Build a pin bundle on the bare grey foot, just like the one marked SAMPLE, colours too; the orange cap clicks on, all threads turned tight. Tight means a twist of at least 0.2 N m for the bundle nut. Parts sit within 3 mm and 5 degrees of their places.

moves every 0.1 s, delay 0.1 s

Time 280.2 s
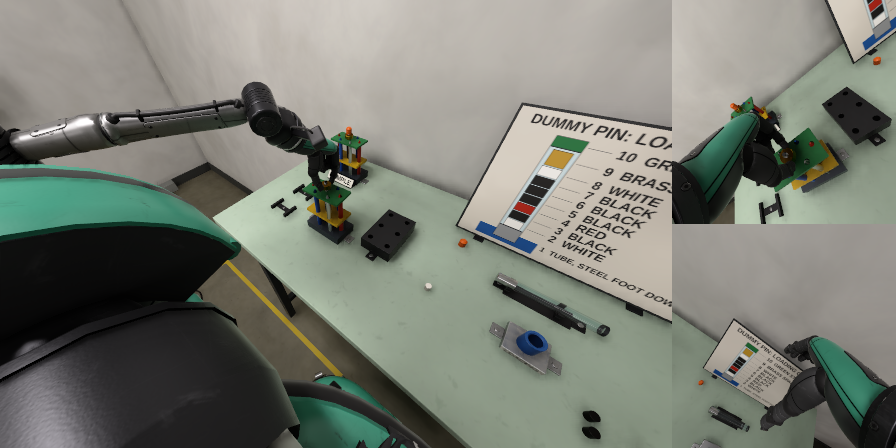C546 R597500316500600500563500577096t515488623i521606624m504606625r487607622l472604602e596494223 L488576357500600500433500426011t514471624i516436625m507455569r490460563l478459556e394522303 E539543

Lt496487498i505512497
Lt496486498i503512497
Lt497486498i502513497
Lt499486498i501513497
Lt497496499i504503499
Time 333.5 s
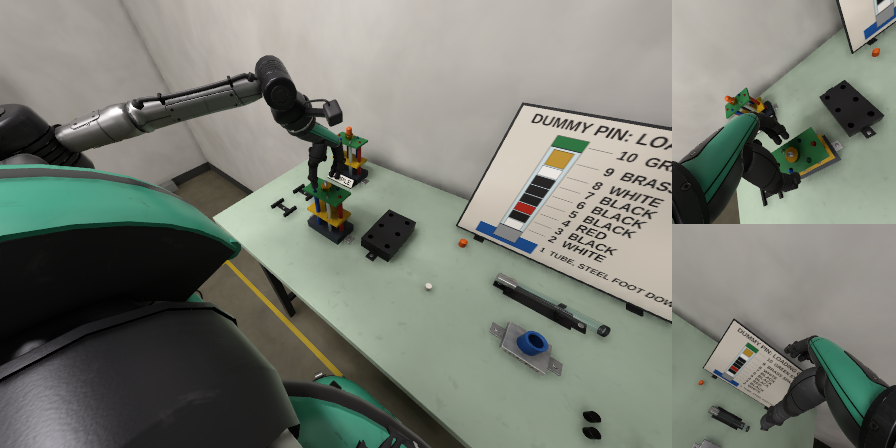C546 R597500316500600500563500577096t515488623i521606624m504606625r487607622l472604602e597494223 L488572356489599487437483424049t515486624i524421625m506422625r490460566l479461560e400526311 E539543

Lt500498500i500504500m500503500
Lt500501500i500501500m501500500
Lt500497499i500504499m500503499r500500499l500500499
Lt500499500i500501500m500501500l500499500
Lt500494499i500503499m500503499l500499499
Lt500500501i500498501m500499501l500500501
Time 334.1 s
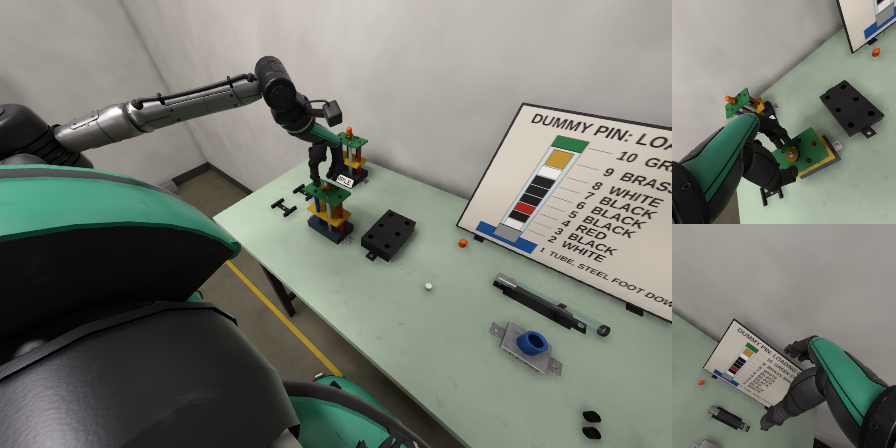C546 R597500316500600500563500577096t515488623i521606624m504606625r487607622l472604602e597494223 L488572357489599487437483424034t515478624i524430625m506429625r490460566l479461559e400526311 E539543

hold
Lr500500501
hold
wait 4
L501505500
L501511501499500500500
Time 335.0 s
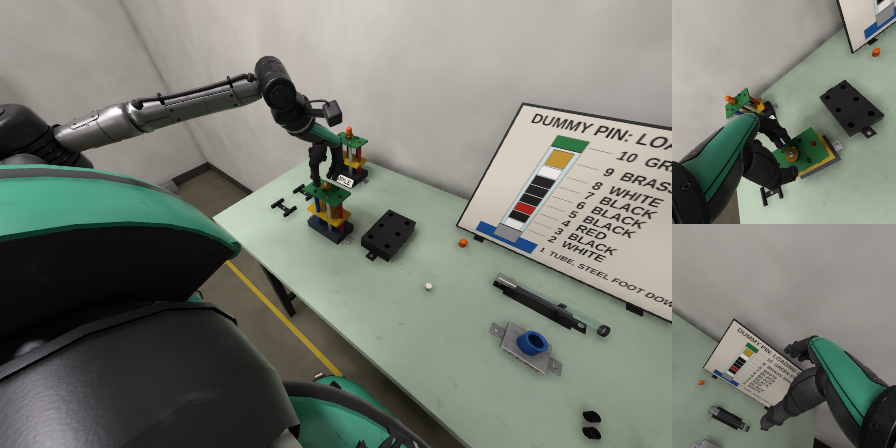C546 R597500316500600500563500577096t515488623i521606624m504606625r487607622l472604602e597494223 L488573357489599487437483424035t515478625i524428626m506428626r490460566l479461560e400526311 E539543

L500513500
L500511500
L500506500
hold
hold
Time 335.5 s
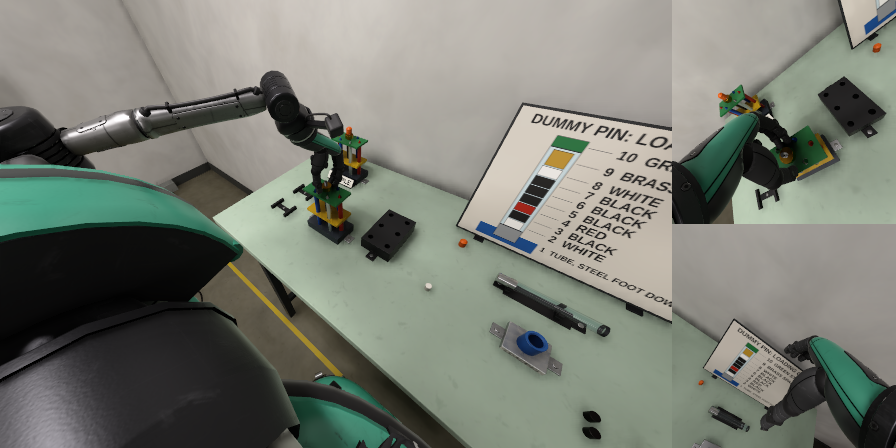C546 R597500316500600500563500577096t515488623i521606624m504606625r487607622l472604602e597494223 L488577357489598486437483424035t515478625i524428626m506428626r490460566l479461560e400526311 E539543

hold
L498500498t500493500i500506500m500506500
L498498497
Lt500493500i500507500m500506500
Lt500494499i500507499m500501499
Lt500494499i500501499
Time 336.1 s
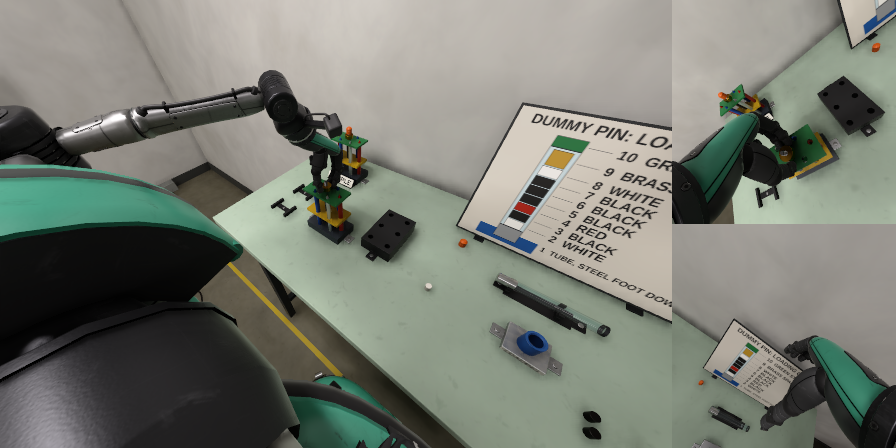C546 R597500316500600500563500577096t515488623i521606624m504606625r487607622l472604602e597494223 L488577356489598486437482424024t515471625i524434626m506432626r490460566l479461560e399526310 E539543

Lt500495499
L499499499t500495499i499505499m500505499r500500499l500500499
Lt502486495i498511497m500510497r500500497l500500497
Lt502481493i498514496m500513495l501500497
Lt502479492i498515496m500514495r500500497
